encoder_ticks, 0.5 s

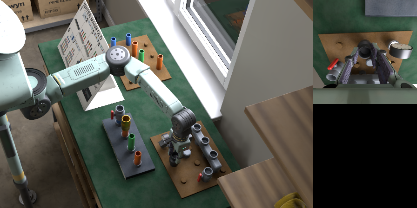R joints -12 98 93 88 82 87 106, 709 -299 815, 0 0 -100, 2 100 0, 33. Torso joints 611. Base. Camera 121 -1113 2431, 30 53 -79, 91 -40 8
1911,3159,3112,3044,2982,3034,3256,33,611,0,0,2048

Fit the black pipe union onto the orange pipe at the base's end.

1910,3176,3097,3042,2966,3050,3257,0,611,0,0,2048
